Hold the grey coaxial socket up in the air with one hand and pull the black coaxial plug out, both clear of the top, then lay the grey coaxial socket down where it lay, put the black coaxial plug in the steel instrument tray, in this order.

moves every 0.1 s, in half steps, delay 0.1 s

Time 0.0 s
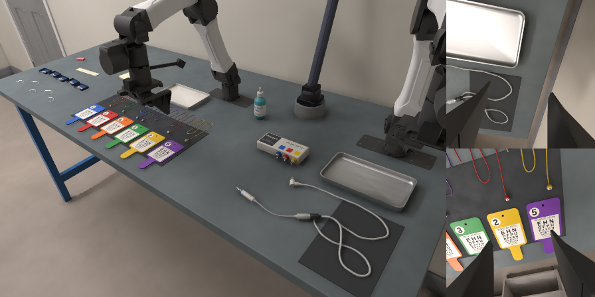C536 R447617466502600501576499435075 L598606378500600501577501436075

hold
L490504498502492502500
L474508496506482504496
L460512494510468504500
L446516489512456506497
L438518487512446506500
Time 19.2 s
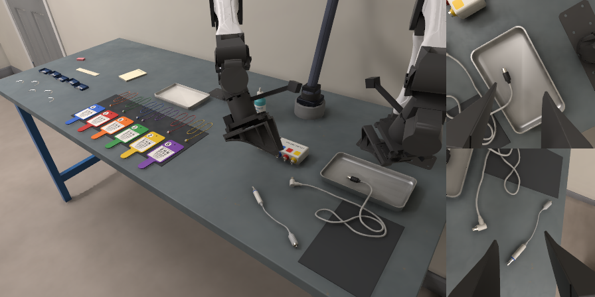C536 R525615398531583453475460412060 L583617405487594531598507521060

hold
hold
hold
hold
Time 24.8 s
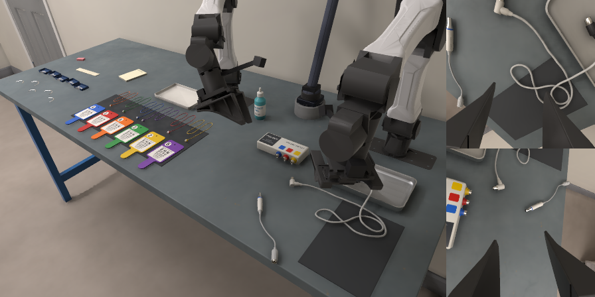C536 R506609425530582452473459413060 L548622378487599498599513499064

R500496534 L379532399456518500500
L379540401456518500500
L381550403458518500500
L387564409464516500500
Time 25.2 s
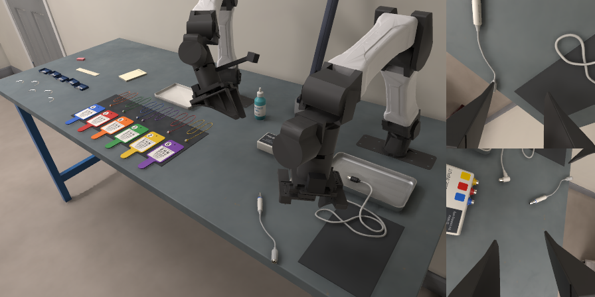C536 R505609428531582452475459412060 L532625366486597483599512489066

L401578417470514498500
L429594437480510496500
L460604462490506494500
L484590482
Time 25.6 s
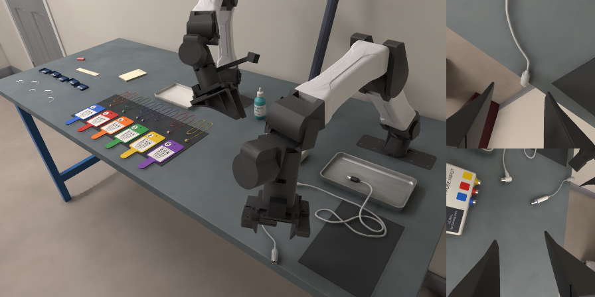C536 R505609428531582453475459412060 L517634355484594470598511481066

L494568490496502496489
L498552494
L496542496498502498460
L496536496498502498460
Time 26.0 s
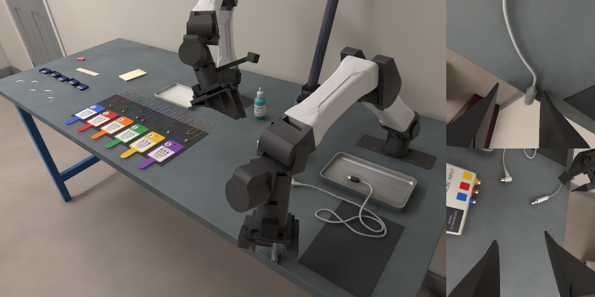C536 R505609428531582453475459412060 L516643353485594469598509481055

L484536500500502504466
hold
hold
hold
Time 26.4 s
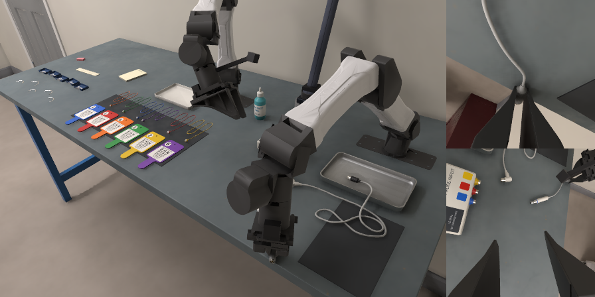C536 R505609428531582453475459412060 L518644352489594468598505481012

L496514502502492500500
L508494502502482496500
L518470506502468498500
L524450512504456500500
L534452522506448498500
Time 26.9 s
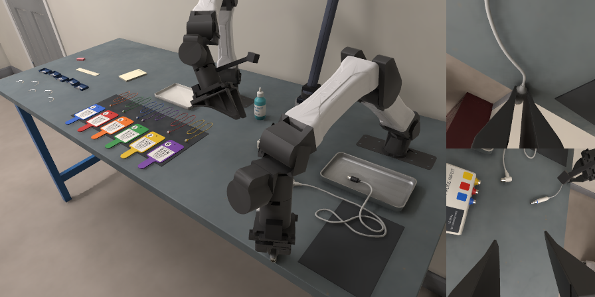C536 R505609428531582453475459412060 L519643353491594468599505487012

L542454532508442496500
L544454534508438496500
L546458536506438496500
L548468540508436494500
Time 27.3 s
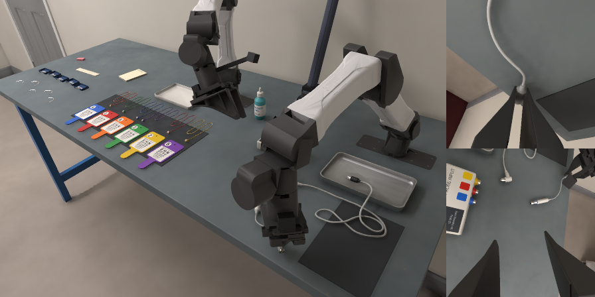C536 R505609428531582453475459412060 L523640356500596472599503511012

L546478542510436494500
L542482544512436496500
L538482546514436498500
L535480548514436498500
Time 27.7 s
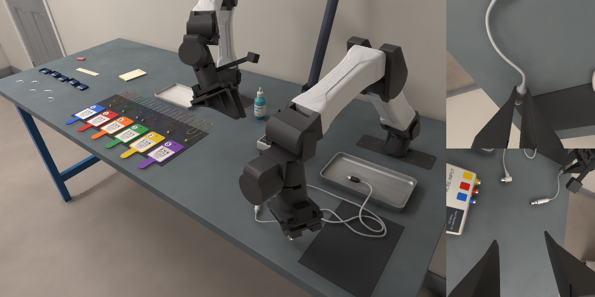C536 R505609428531582453475459412060 L528639362510597478593499537012

L531478548514436500500
L532480546512436500500
L532482546512436500500
L532486544510436498500
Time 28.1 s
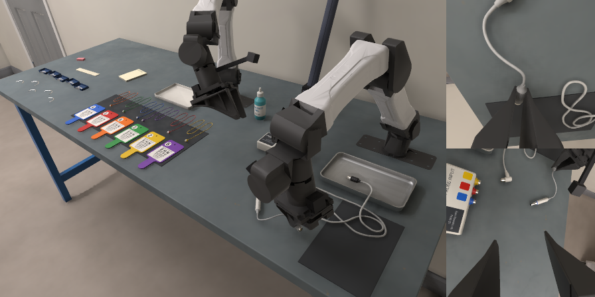C536 R505609428531582453475459412060 L533639369517598489578493562012

L530490542510434498500
L526494540510434498500
L522500538510436498500
L514510530508440500500
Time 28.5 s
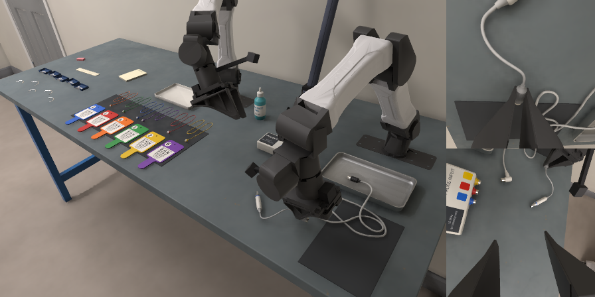C536 R505609428531582453475459412060 L537640374521598498561488578012

L506516520506448502500
L500518510504460502500
L494514502502474504510
L490506494500482506509
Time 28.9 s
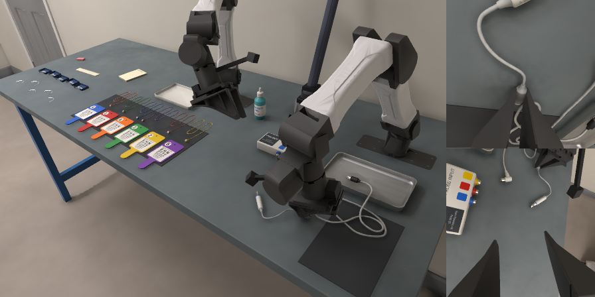C536 R505609428531582453475459412060 L539644378523597507543484589012

hold
L496504496500492504500
L498500498500494502512
L498484496498496504500
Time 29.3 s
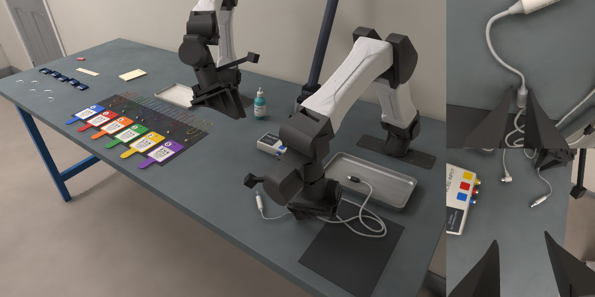C536 R505609428531582453475459412060 L538644377521597507540485591022

L494470492496496506507
L492460490494496506500
L488456484492498508500
L490452486490502512500
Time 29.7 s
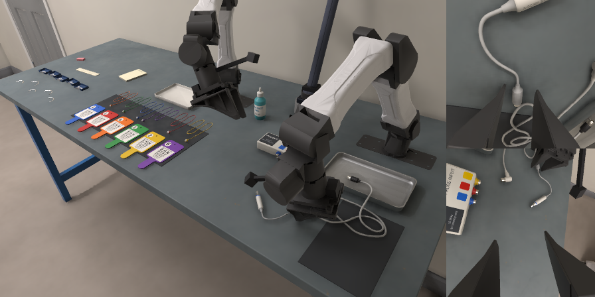C536 R505609428531582453475459412060 L538643378522597509539483590038

L494450488490506516500
L498436494490512522500
L502422496488516528504
L506412500488518534500
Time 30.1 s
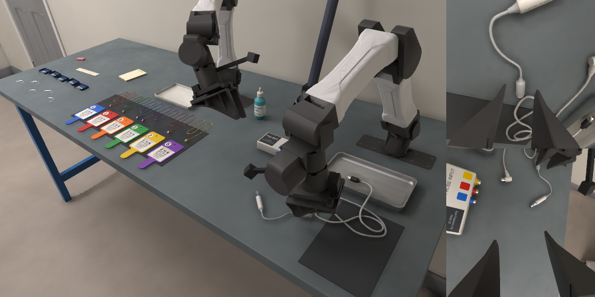C536 R505609428531582453475459412060 L537637377516599505542488590038

L506408502488520536500
L506416504488520534500
L506432504490518528500
L504458504494514520500
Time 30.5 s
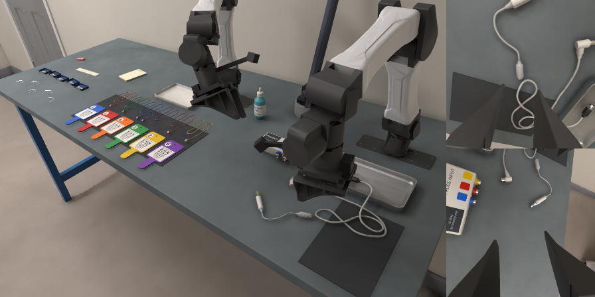C536 R505609428531582453475459412060 L539625377502600498550501587042

L502478504
hold
hold
L522490514502508508500
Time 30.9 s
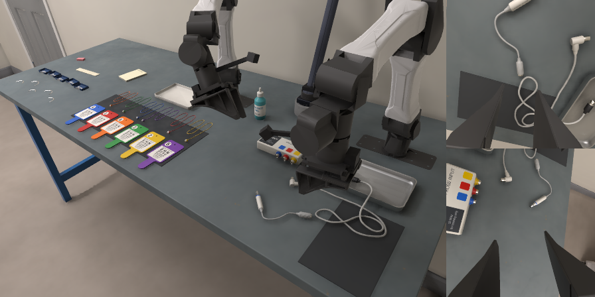C536 R505609428531582453475459412060 L539622378497600497553504585042

L546490528504512512497
L576492545508518514500
L595490557510524516500
L601496561510530518500
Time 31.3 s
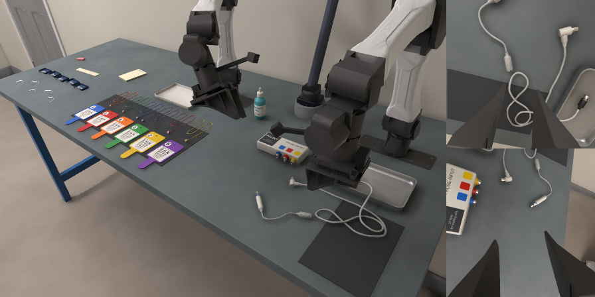C536 R505609428531582453475459412060 L546623382495600500556503583039

L599506565512534520496
L597518569512536520500
L595528569512538520500
L589542567512538520500
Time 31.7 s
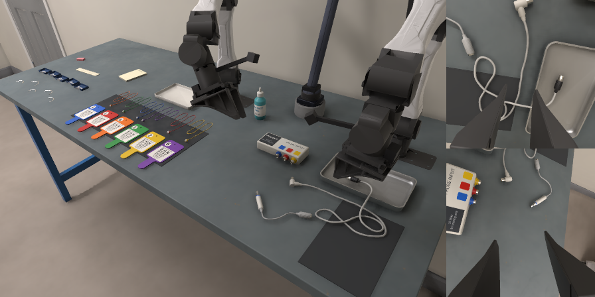C536 R505609428531582453475459412060 L563624391490599507564501577035

L577552563512538520497
L557558553512534518500
L536556540512528514500
L516538522506522512500
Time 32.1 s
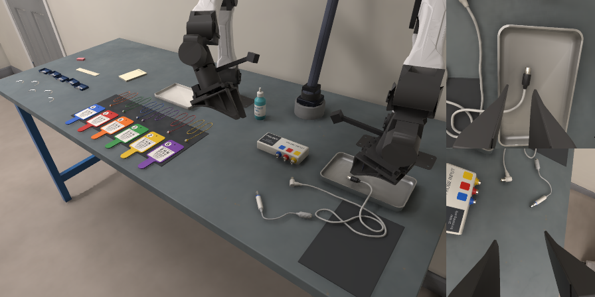C536 R505609428531582453475459412060 L576632401487597518574497568032

L502520508
hold
hold
L492516502500492504496
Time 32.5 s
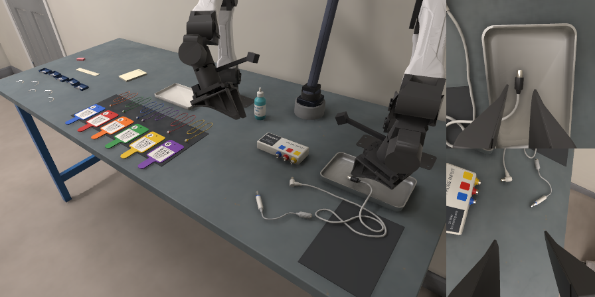C536 R505609428531582453475459412060 L577635402485597520578499562032

L488524504500482504493
L486536506500476504500
L486538504500476504500
L488536498500480504500
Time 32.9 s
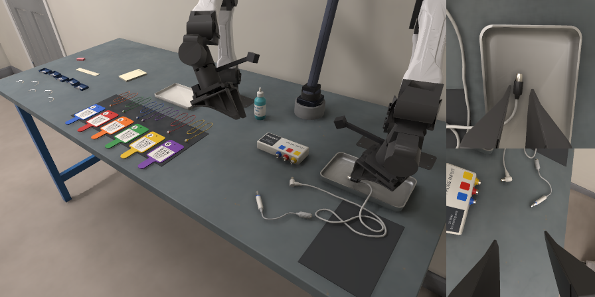C536 R505609428531582453475459412060 L577639404484597520575498566025

L490530496500486502475
L492524496
L494520498
L494520498
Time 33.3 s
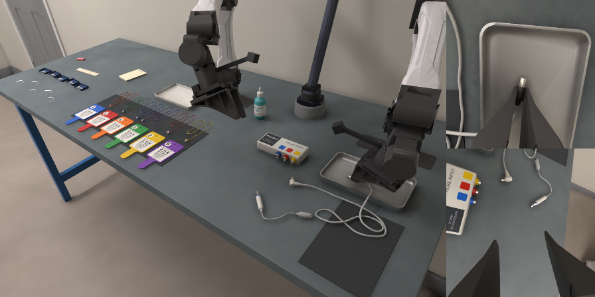C536 R505609428531582453475459412060 L576641404483597519571498570012

L494516498
L494492494496498504500
L494466490494498506500
L498438488492500506500
L500414490
L502408492
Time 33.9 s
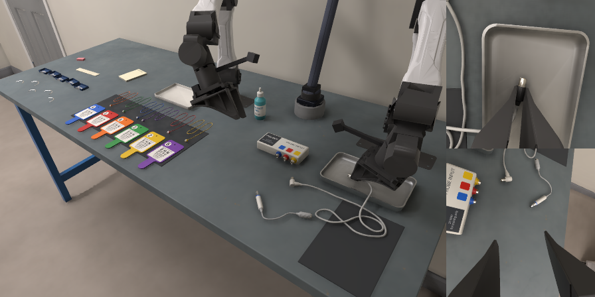C536 R505609428531582453475459412060 L576638403482597518571500571012

L506424502
L512470516506502498500
L514514522512502496500
L512546518510502496500
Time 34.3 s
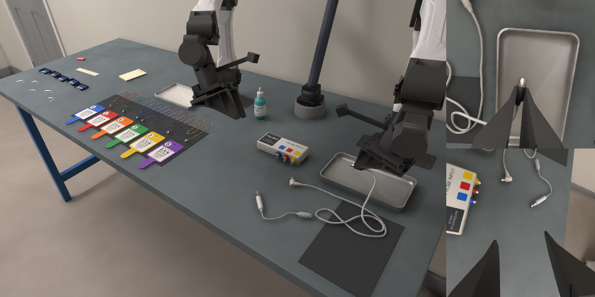C536 R505609428531582453475459412060 L576629402481597514571504570012

L510570516510502496500
L510580512
L506572504
L502556494
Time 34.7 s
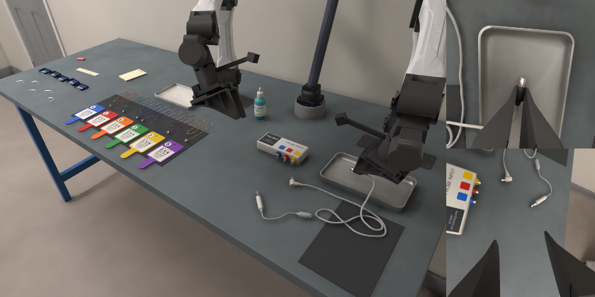C536 R505609428531582453475459412060 L578637405484596521571497570012

L500540488
hold
L500520490496500502515
hold
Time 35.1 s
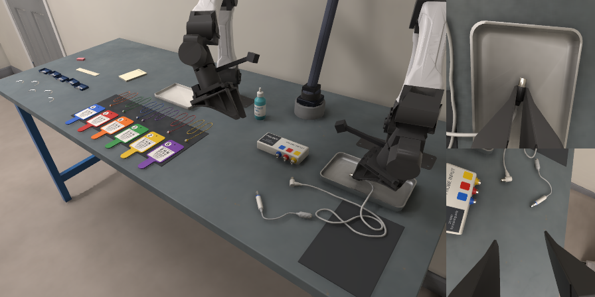C536 R505609428531582453475459412060 L578641405483596521572498570012

hold
hold
L502506498498500498503
L502486496496500500500
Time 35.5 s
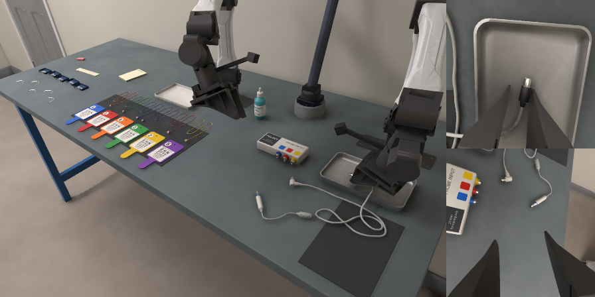C536 R505609428531582453475459412060 L577643404482597519572500570029

L500460492494500502511
L500426490492500502500
L500392488492500502513
L500368490
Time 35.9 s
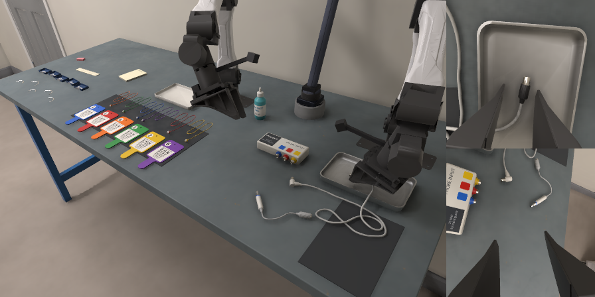C536 R505609428531582453475459412060 L577638403481597517572502570051

L506360504500500498507
L512374520
L516394528
L518428530
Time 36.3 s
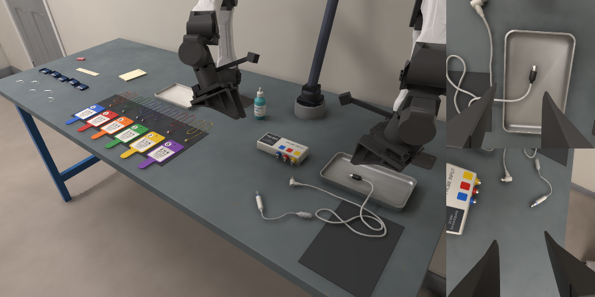C536 R505609428531582453475459412060 L575619400478597511571508569061

hold
hold
hold
hold
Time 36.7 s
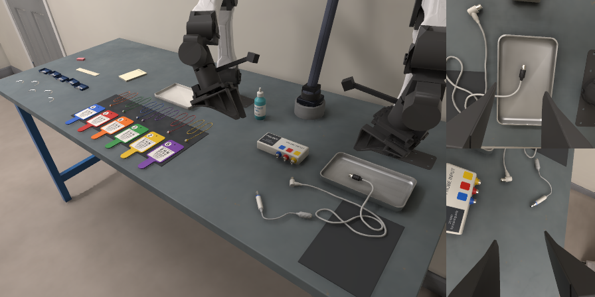C536 R505609428531582453475459412060 L577614403481597516572503570061

hold
hold
hold
hold
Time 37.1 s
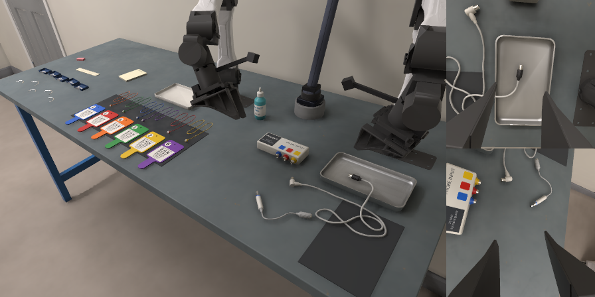C536 R505609428531582453475459412060 L577614404481597517572502570061

hold
hold
hold
hold
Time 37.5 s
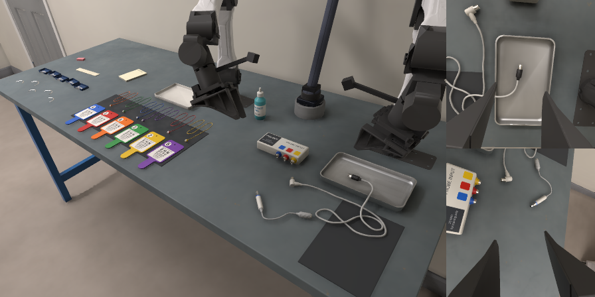C536 R505609428531582453475459412060 L577614404481597517572502570061

hold
hold
hold
hold
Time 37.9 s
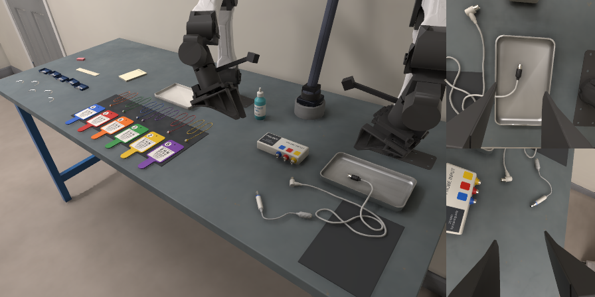C536 R505609428531582453475459412060 L577614404481597517572502570061

hold
hold
hold
hold
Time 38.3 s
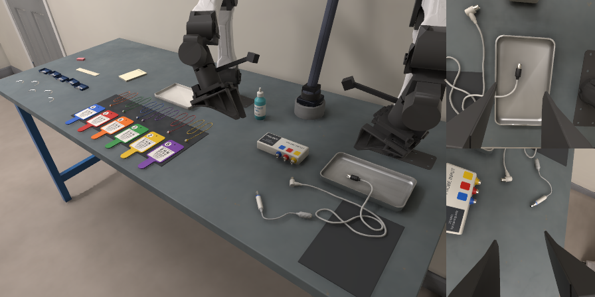C536 R505609428531582453475459412060 L577614404481597517572502570061

hold
hold
hold
hold
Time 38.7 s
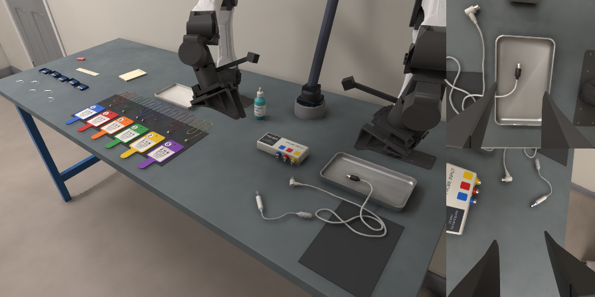C536 R505609428531582453475459412060 L577613404481597517572502570061

hold
hold
hold
hold
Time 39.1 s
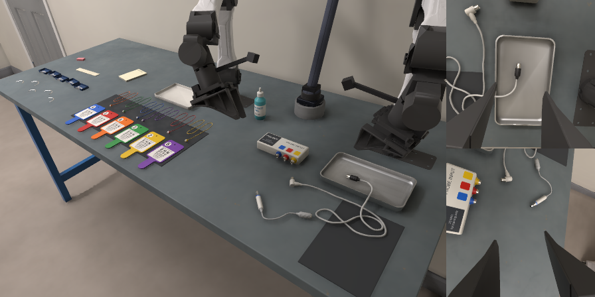C536 R505609428531582453475459412060 L577613404481597517572502570061

hold
R504494510
hold
hold
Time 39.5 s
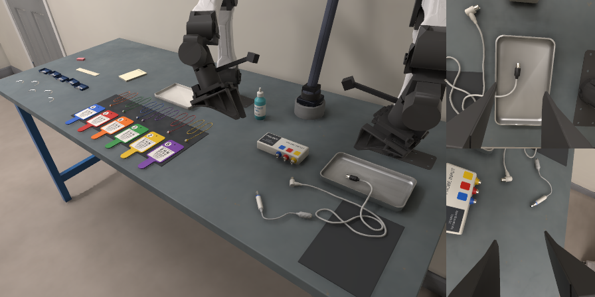C536 R505609429531582453475459412060 L577613404481597517572502570061

hold
hold
hold
hold
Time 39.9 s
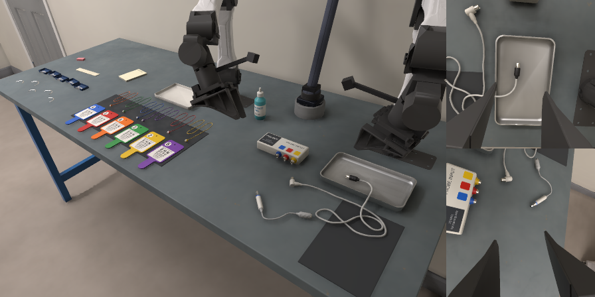C536 R505609429531583453475459412060 L577613404481597517572502570061

hold
hold
hold
hold
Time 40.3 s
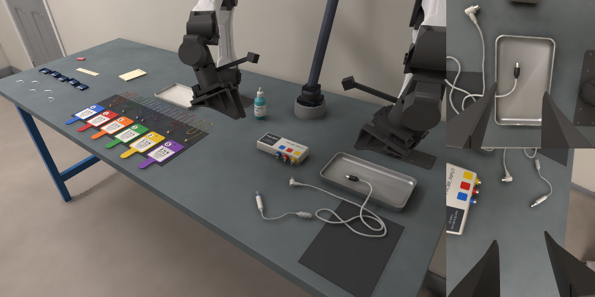C536 R505609429531583453475459412060 L577613404481597517572502570061

hold
hold
hold
hold
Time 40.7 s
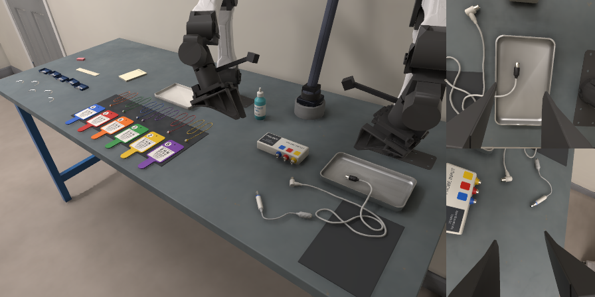C536 R505609429531583453475460412060 L577613404481597517572502570061

hold
hold
hold
hold
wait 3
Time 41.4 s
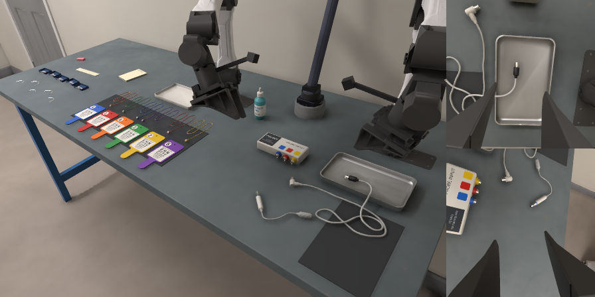C536 R505609429531583453475460412060 L577613404481597517572502570061

hold
hold
hold
hold
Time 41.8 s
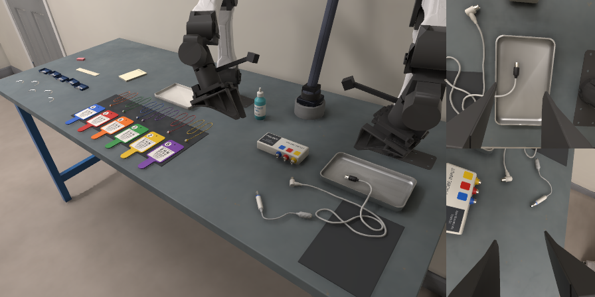C536 R505609429531583453475460412060 L577613404481597517572502570061

hold
hold
hold
hold
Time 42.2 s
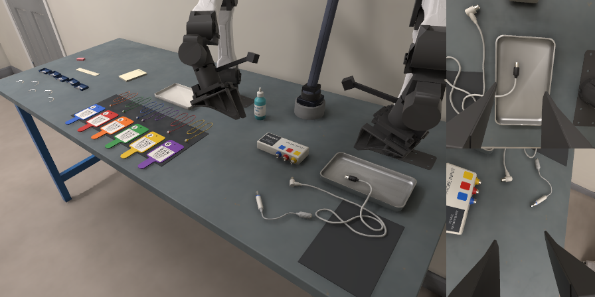C536 R505609429531583453475460412060 L577613404481597517572502570061

done
